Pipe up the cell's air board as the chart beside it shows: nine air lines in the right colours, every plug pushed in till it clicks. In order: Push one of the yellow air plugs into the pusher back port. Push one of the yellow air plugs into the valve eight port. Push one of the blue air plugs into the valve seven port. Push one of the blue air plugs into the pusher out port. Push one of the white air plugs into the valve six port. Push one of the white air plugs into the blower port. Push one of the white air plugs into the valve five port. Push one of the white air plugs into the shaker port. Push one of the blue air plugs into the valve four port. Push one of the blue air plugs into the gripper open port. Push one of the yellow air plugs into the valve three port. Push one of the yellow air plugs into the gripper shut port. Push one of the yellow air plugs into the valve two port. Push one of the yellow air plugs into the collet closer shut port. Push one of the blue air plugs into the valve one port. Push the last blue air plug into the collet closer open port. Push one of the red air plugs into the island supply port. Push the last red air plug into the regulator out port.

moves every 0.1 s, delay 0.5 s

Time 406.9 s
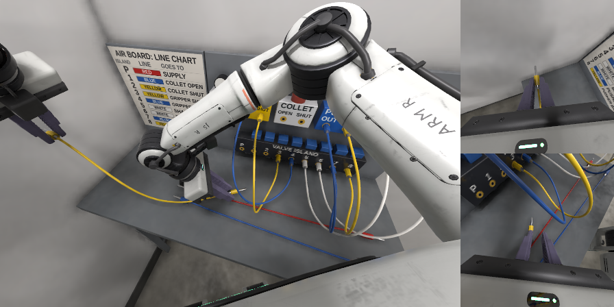C547 R501613310552585511521500402025e531518307 L402560318456585530547493588014e383499240 E487547

hold
hold
hold
hold
hold
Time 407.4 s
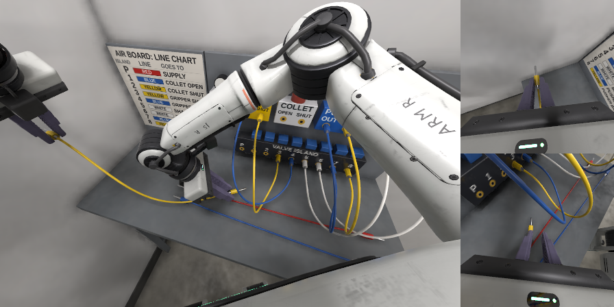C547 R501613310552585511521500402025e531518307 L401560318456585530547493588014e383499240 E487547

hold
R501500505
R501500510500499501500
R501500512500498501500
R501500511
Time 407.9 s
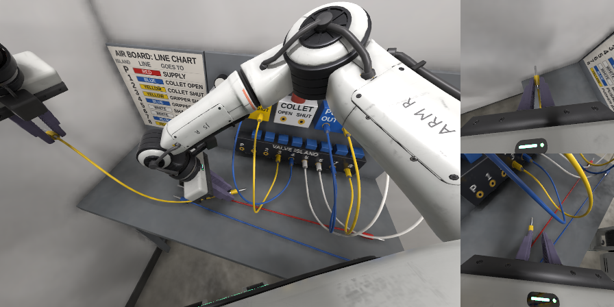C547 R501613310552585511521500402025e531518307 L401560318456585530547493588014e383499240 E487547

R501500506
hold
hold
R503508503501497500500
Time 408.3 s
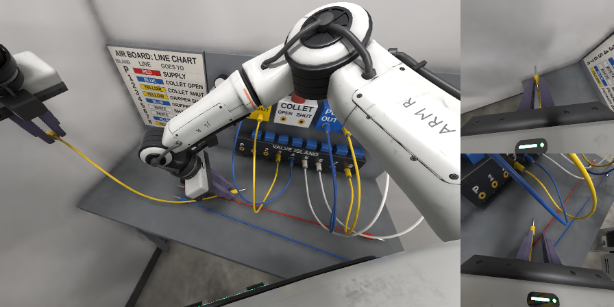C547 R501613312552585511521500402025e532518308 L401560318456585530547493588014e383499240 E487547

R507515505501495499500
R507515503
R503512502
R501507503
